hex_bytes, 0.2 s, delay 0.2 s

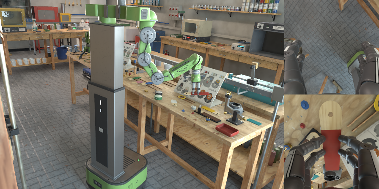R 437 622 1687, 12 99 1, 14 -3 99, 27, tips 18 -20 146, 18 23 146, -18 23 146, -18 -23 146. L -506 547 2268, -17 95 26, 97 20 -11, 126, tips 18 74 147, 18 -74 147, -18 -74 147, -18 74 147. Base. Camera 1574, 2 37 93, 100 -5 0

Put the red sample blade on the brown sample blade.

6236728D58998A2B60E6C800800800800800800800800800800800800800800800800800800000800800800800800800800800800800800800800800800
